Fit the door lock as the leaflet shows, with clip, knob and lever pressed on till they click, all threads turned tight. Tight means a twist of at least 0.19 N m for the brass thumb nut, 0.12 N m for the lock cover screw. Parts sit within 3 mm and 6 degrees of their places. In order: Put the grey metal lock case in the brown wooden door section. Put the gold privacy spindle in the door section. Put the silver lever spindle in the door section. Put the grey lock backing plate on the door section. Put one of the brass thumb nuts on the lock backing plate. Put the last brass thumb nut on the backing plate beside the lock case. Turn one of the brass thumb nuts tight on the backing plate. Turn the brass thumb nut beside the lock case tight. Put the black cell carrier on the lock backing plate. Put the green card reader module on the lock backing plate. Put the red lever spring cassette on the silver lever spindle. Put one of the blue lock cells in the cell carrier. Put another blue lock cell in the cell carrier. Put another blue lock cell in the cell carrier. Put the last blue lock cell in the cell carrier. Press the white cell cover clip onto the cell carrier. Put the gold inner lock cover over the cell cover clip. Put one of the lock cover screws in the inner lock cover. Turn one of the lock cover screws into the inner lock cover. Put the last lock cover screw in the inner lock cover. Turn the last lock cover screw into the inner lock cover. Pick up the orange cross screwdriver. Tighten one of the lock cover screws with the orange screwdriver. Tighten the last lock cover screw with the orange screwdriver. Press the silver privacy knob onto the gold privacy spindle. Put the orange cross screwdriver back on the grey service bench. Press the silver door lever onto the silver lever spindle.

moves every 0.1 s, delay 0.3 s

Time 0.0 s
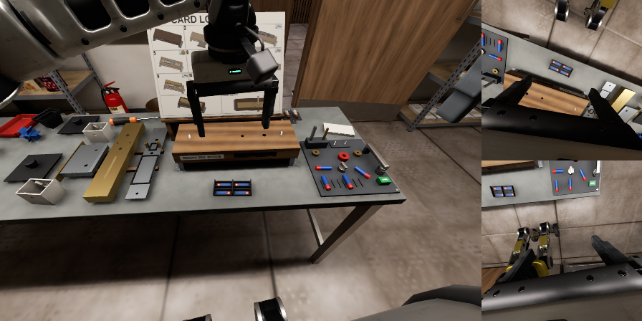C547 R569530295500600500598500519110e619495248 L496557321500600500402500480110e431517294 E489548

hold
B503500506
B512500520
B524501538
R498501503 B534502553
L498501502 B538502561
B538502561
B533501553
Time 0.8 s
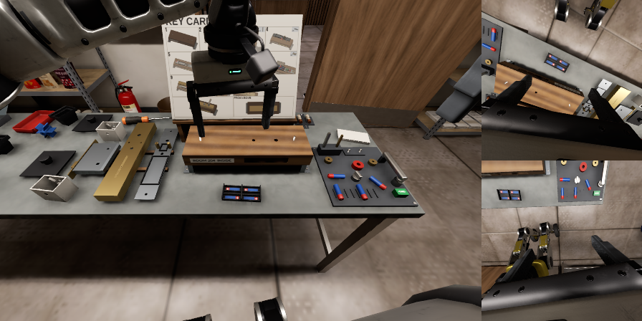C547 R569530295500600500598500520110e620496244 L496557321500600500402500480110e433517294 E489547

B525501539
B513501521
R501499498 B505500502
L501499498 B503500485
R502500499 B507500469
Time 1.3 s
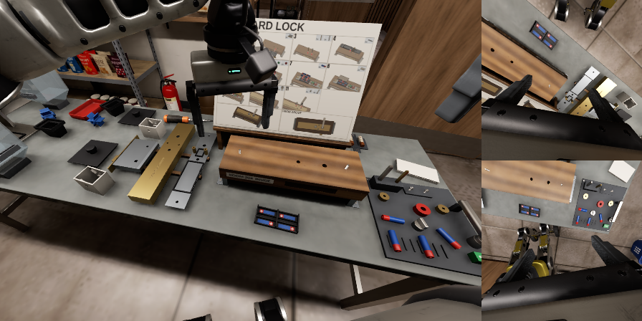C548 R569530295500600499598500519110e620495245 L496557321500600500402500480110e432517293 E489548

L501501501 B512500456
B516499444
R501500500 B519499435
L501500500 B520498429
L501500501 B521498427
